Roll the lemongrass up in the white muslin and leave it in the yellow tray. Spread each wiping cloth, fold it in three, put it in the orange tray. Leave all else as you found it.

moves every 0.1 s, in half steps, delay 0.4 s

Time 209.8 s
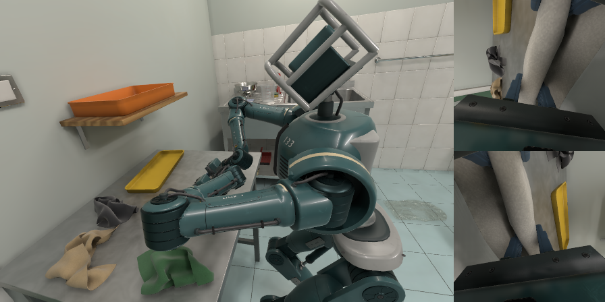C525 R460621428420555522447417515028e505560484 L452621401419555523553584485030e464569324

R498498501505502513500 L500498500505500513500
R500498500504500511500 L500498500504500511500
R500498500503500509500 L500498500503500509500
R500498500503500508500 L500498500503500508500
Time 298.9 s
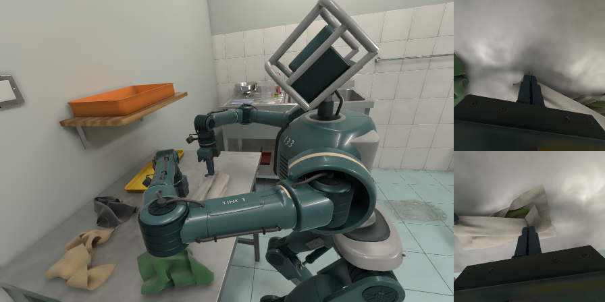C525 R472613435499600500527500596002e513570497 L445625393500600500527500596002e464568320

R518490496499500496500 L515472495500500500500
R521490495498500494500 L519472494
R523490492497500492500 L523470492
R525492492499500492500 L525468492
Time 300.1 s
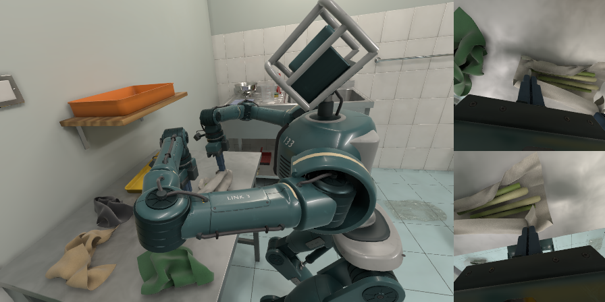C525 R485608431511599497527500596002e514566498 L458608389502600499527500596002e466559315

R525502492499500490500 L540494486497500491500
R525502493499500490500 L542498486496500489500
R523506494497500491500 L542502486498500488500
R523510492497500491500 L542504486497500486500
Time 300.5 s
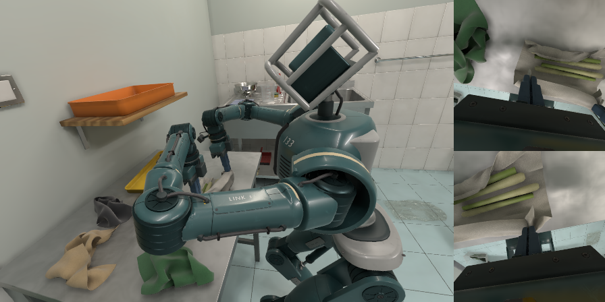C525 R490608430518598495528500596002e515566499 L466604386506600498527501596002e467558313

R523512492497500491500 L544504487495500487500
R521514493497500491500 L542504488495500487500
R521514495497500491500 L542506488496500489500
R521516495497500491500 L540510486495500487500e502502493
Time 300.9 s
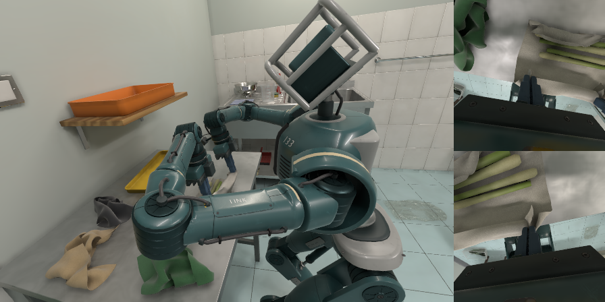C525 R495609428525597493528500596002e515568499 L475605384514599496527500596002e468559311

R521516493497500492500 L536516488497500486500
R521514493497500492500 L535522490497500486500
R521514493499500490500 L535526490496500489500
R521516495499500490500 L535524490496500489500
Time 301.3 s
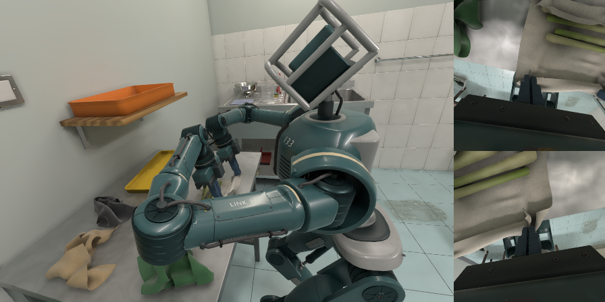C525 R500612427532594491528500596002e515571499 L484606381523597493527501596002e468560310

R520518495497500492500 L533524491495500487500
R516518497497500492500 L532526489495500487500
R513518495497500492500 L529526492496500489500
R511518496498500494500 L525526492499500490500
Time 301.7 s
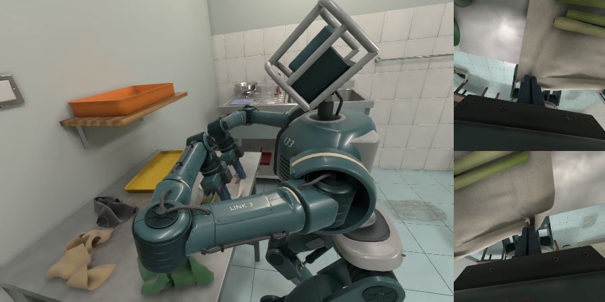C525 R505616426538592490528500596002e515574499 L492611379532594490527501596002e468563309

R509516497498500494500 L521526493499500492500
R509516497498500494500 L517526494497500492500
R508516499499500496500 L513524495497500492500
R508514499499500496500 L514520497498500494500
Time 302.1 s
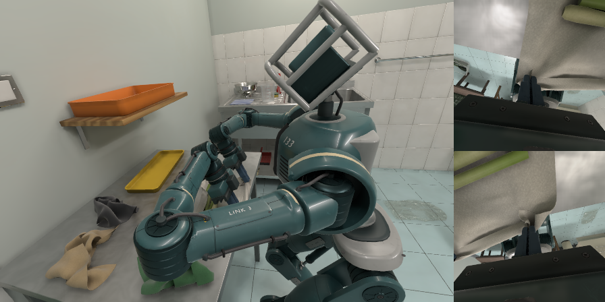C525 R508619425542590488527500596002e516577500 L498616377540591488527500596002e468568309

R508512497499500496500 L513518495498500494500
R506510498501500496500 L511516496498500494500
R504508499 L508514497
R504506499499500498500 L506512498499500496500
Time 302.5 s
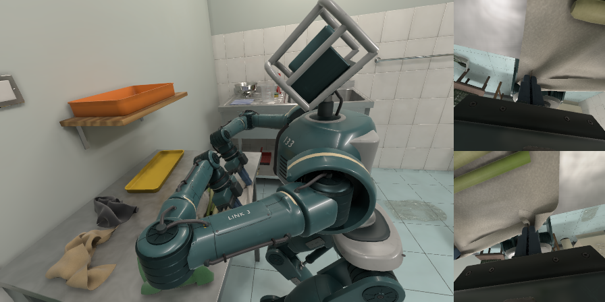C525 R510623424546588487527500596002e516579500 L502622376545588487527500596002e468572308

hold
L502502499
hold
hold
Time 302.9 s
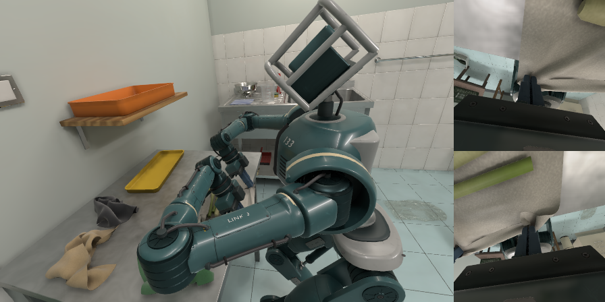C525 R511624424548587487527500596002e516581500 L504625376548587486527500596002e468574308

hold
hold
hold
hold
R500500500500500500528 L500500500500500500528
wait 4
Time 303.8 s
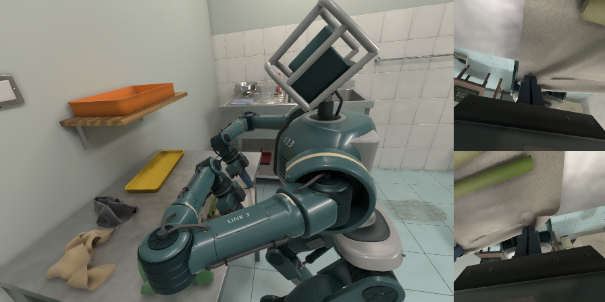C525 R511625424548587486527500596003e516581500 L504625376548587486527500596004e468574308

hold
hold
hold
hold
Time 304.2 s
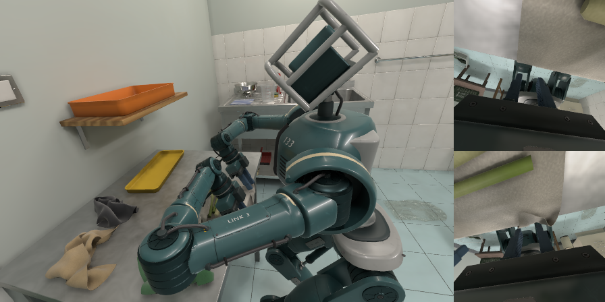C525 R511625424548587486527500596030e516581500 L504625376548587486527500596030e468574308

hold
hold
hold
hold
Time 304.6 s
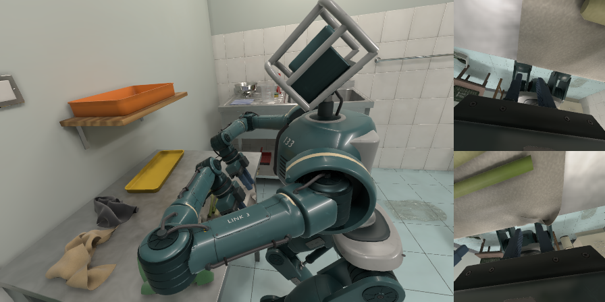C525 R511625424548587486527500596030e516581500 L504625376548587486527500596030e468574308

R498482501501500504500 L496482501501500504500
R492464503503500508500 L491462503503500509500
R486450507504498511500 L483446506505500513500
R476444510505498515500 L474440509505500515500
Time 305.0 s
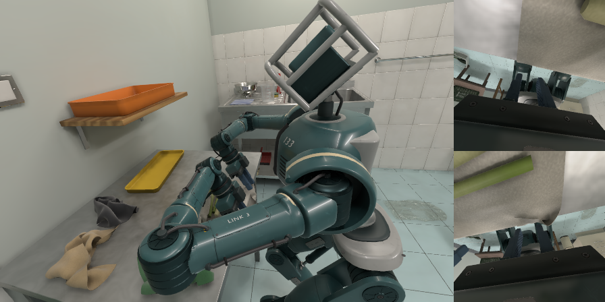C525 R511625424548587486527500596030e516581500 L504625376548587486527500596030e468574308

R455448516505500520500 L450446515506500519500
R434458523506500523500e497458497 L429456520505500521500e501460508
R422462527509500526500 L415462525506500523500
R421464529509500526500 L414466525507500525500
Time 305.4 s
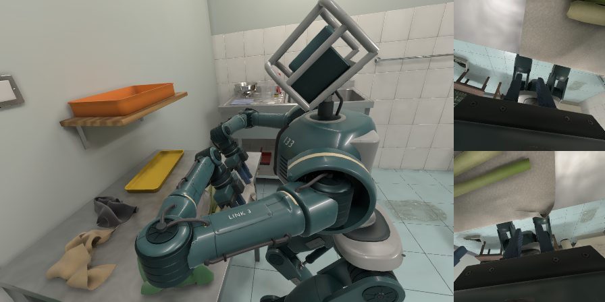C525 R508615425540591489527500596030e515574500 L500615377540591489527500596030e468567308

R421476527506500523500 L414476525508500525500
R419488528505500521500 L410484528508500523500
R415500529506500519500 L409496529505500521500
R415508529506500517500 L410506528505500520500
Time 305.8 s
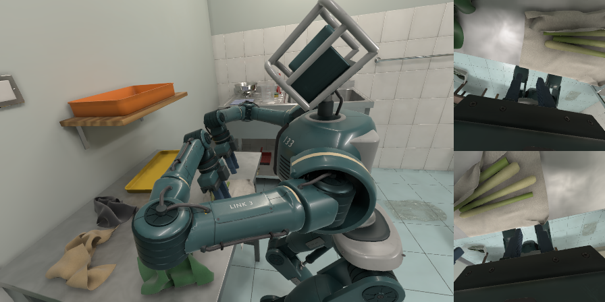C525 R492606430523597494527500596030e515566499 L483606381524597493527500596030e468560310

R421512527505500515500 L414512527505500515500e496498518
R430512524505500515500 L424514524505500513500
R444508521504500511500e496494495 L439510519503500514500
R458506514501500510500 L456508513503500509500
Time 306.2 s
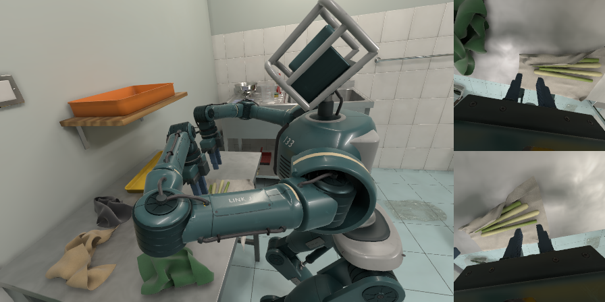C525 R474605436509600497527500596030e513565497 L464604387509600497527500596030e467559314

R477504508 L475504507502500506500
R492502503501500502500
L501500502
hold
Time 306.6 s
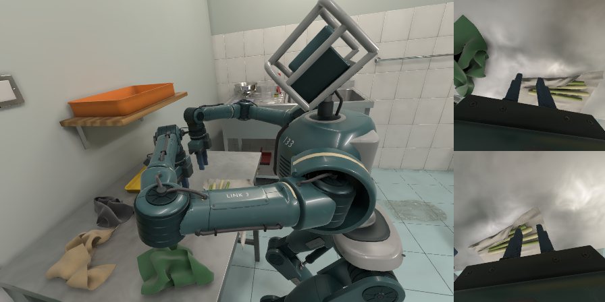C525 R462607440501600500527500596030e512565495 L451606391501600500527500596030e466559318

hold
R504514501500492500500 L520510502500494500497
R507528502500484500500 L541520503500486500497
R510540503500478500500 L558528501500480500500
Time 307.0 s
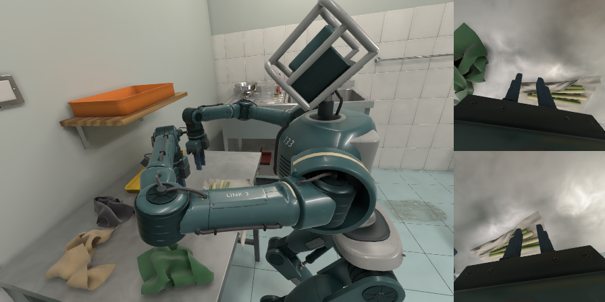C525 R461608441500600500527500596030e511565495 L449607391500600500527500596030e466559318

R510546505501476502500 L564532501500478500500
R508554504501478502500 L562536502502478499500
R505560502500484500500 L554540503501480497500
R503554501 L532546502499488498500
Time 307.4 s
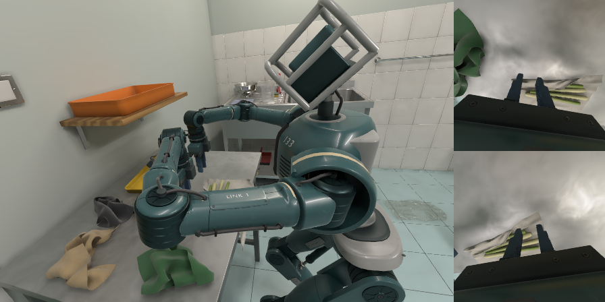C525 R462613441500600500517500599030e512567496 L457610392500600500518500598027e466561317

R501544502500498500500 L511544501
R500526500 L502528499
R500510500
hold
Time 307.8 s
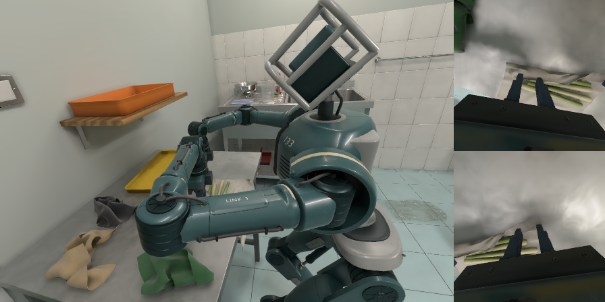C525 R463624441500600500505500600030e514573498 L468619392500600500505500600027e465564317

hold
hold
R500500500 L498502501
R500502500
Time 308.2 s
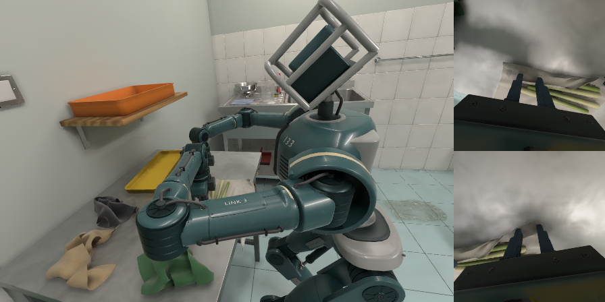C525 R463628441500600500505500600030e514575498 L468622392500600500505500600027e465566317

R500504500 L500504500
R500506500 L502504499
R500506500 L500506500
R500506500 L500506500
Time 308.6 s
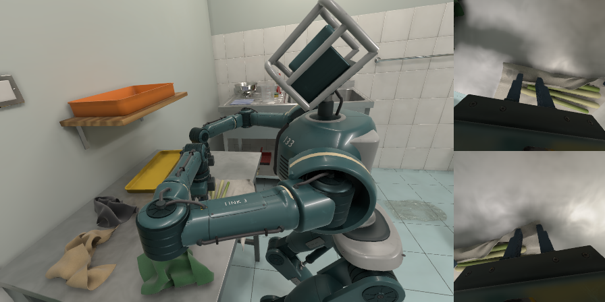C525 R463628441500600500505500600030e514575498 L468623392500600500505500600027e465566317

R500506500
L500504500
hold
hold
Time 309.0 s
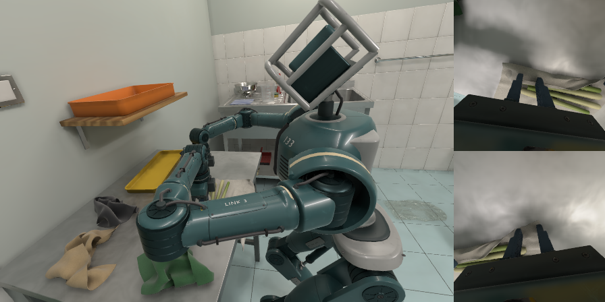C525 R463629441500600500505500600030e514576498 L468623392500600500505500600027e465567317

hold
hold
R500504500
hold
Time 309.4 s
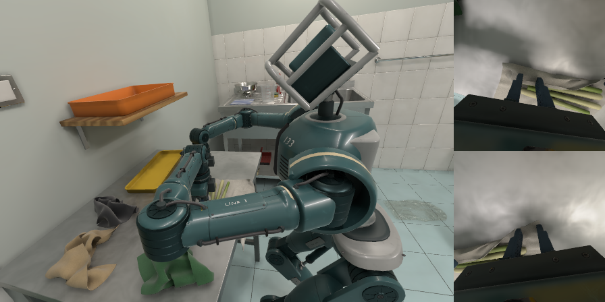C525 R463629441500600500505500600030e514576498 L468624392500600500505500600027e465567317

hold
hold
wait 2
R500504500500500500494 L500504500500500500494
hold
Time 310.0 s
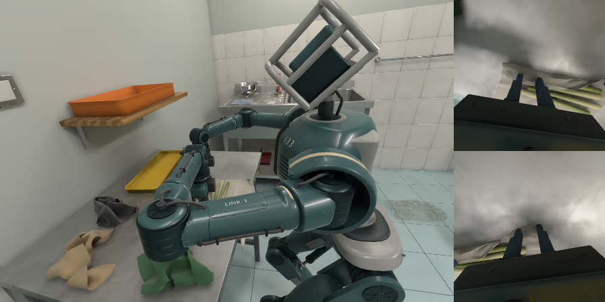C525 R463629441500600500505500600030e514576498 L468624392500600500505500600027e465567317

R499506498500500500494 L500504500500500500494
R499504496 L501504502502500499494
R501504496499500498494
R501506496 L500504500500500500494
R499506496500500500495
R499504496 L499504503499500498497
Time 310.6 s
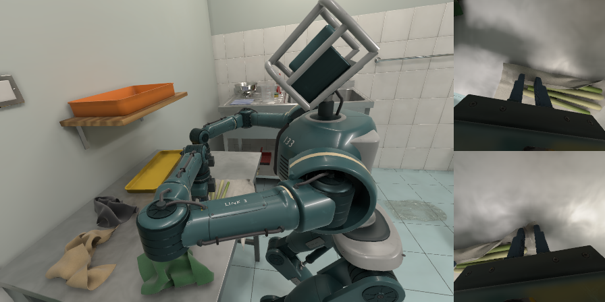C525 R463629441499600500505500600019e514576498 L468624392499600500505500600016e465567317

R501504497500500500497
L500504500502500499497
R499506498500500500497
hold
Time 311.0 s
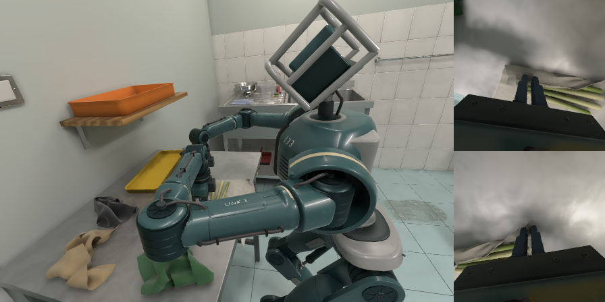C525 R463629441500600500505500600007e513576497 L468624392499600500505500600005e465567317

hold
R500504500499500498504
hold
hold
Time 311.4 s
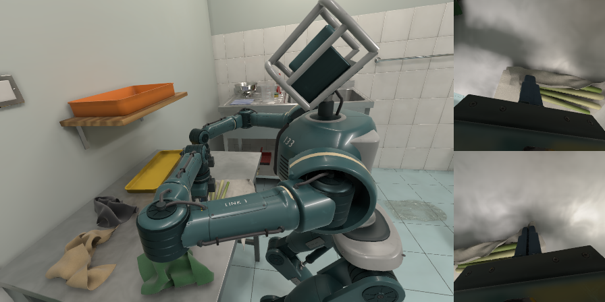C525 R463629440499600500505500600002e513576497 L468624392500600500505500600000e465567317

hold
hold
L498502501
R500502500 L496498501
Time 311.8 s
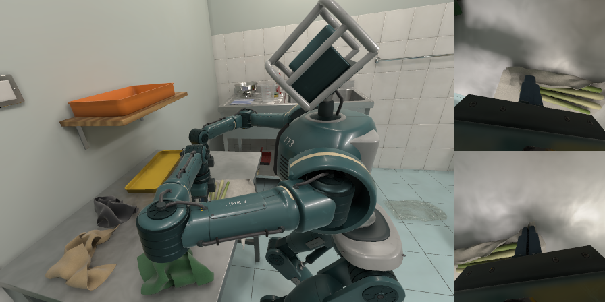C525 R463629440500600500505500600002e513576497 L468624392500600500505500600000e465567317

R500498500 L496494501
R500496500 L496490501
R500492500 L496488501
R500490500 L494490502
R500492500 L491492503
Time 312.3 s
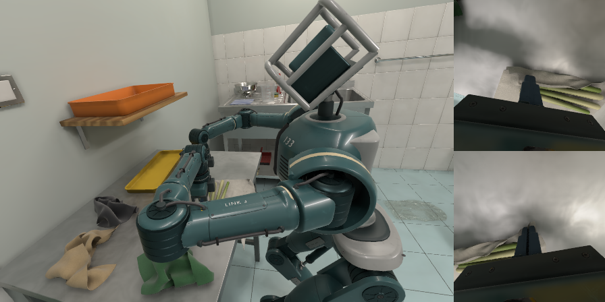C525 R463628440500600500505500600002e513576497 L467623392500600500505500600000e465567317

R500492500 L489492504
R500492500 L486494503500502500500
R500492500498502501500 L486494503
R499492498 L486496503500502500500
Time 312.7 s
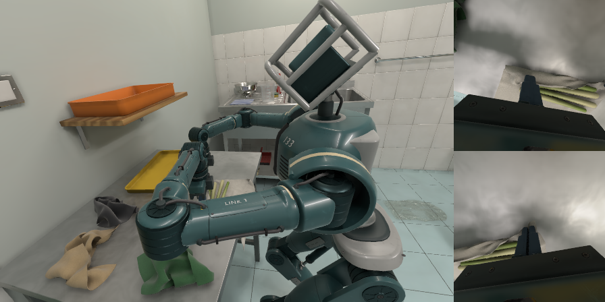C525 R463627440500600500505500600002e513575497 L466621393500600500505500600000e465566317

R498492501500502500500 L487496505500502500500
R498492501 L489496504
R498492501500502500500 L490496501498502501500
R500494500500502500500 L492496501
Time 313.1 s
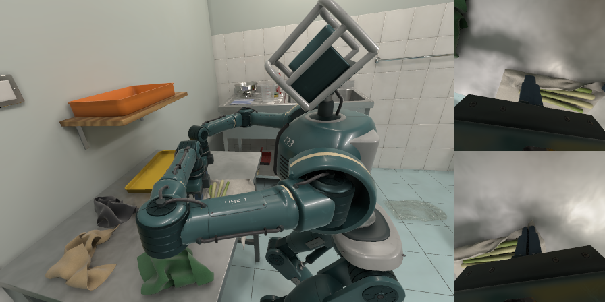C525 R463625440500600499506501600002e513574497 L463620393500600500506500600000e465565318

R500496500500502500500 L494498502500502500500
L496498501
hold
hold
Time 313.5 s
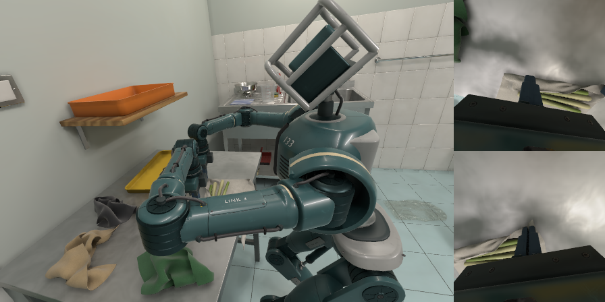C525 R463623440500600500507500600002e513574497 L461619394500600499508501600000e465565319

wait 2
L501500497499506503526
L503500497499512504500
L505498496499516504500
L506498494499518504500
L506498494498522507500
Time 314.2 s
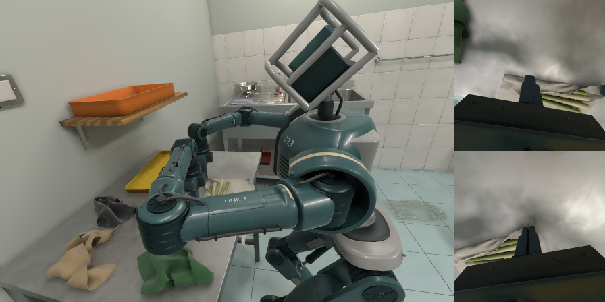C525 R463623440500600500508500600002e513573497 L461618394500600500508500600000e465565319

L506498494498524507500
L508498493498526507500
L508498493499530509500
L508496491499532509500
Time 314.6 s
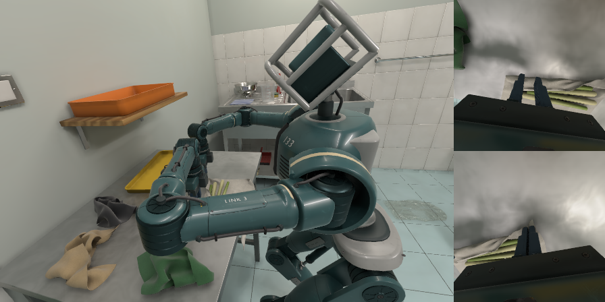C525 R463623440500600500508500600002e513573497 L462618393496600499521501598026e465564318

L509496490499532509500
L510496492499532511500e504488488
L510496492498534511500
L510496492498534511500
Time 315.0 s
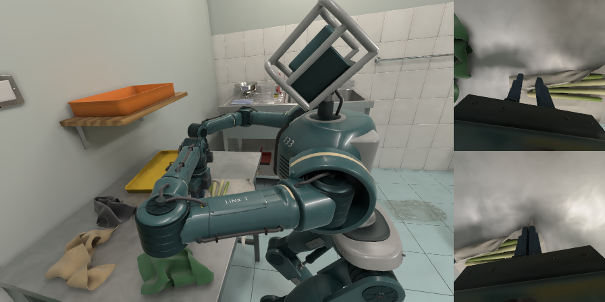C525 R463623440500600500508500600002e513573497 L463618391490599500541504591026e466564316

L510498492499534509500
L510496492499534509500
L510496492497534510500
L510498492496532512500
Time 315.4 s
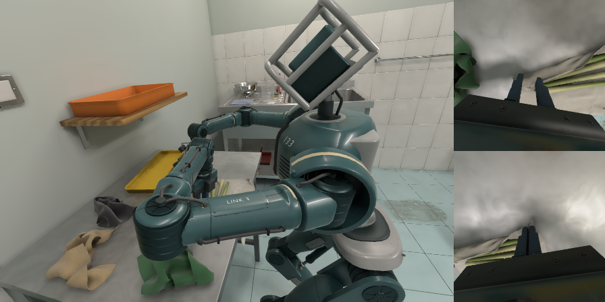C525 R463623440500600500508500600002e513573497 L465617390482598502561510578026e467562313

L508500491494532513500
L507500489492532513500
L505502490491530511500
L506504492489530512500
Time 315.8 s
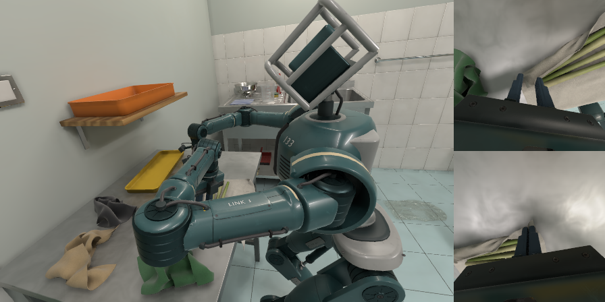C525 R463623440500600500508500600002e513573497 L468616388476597506578516560026e467562310

L506504492490530514500
L506504494490530514500
L506504492490530514500
L508504491490530514500e503488497
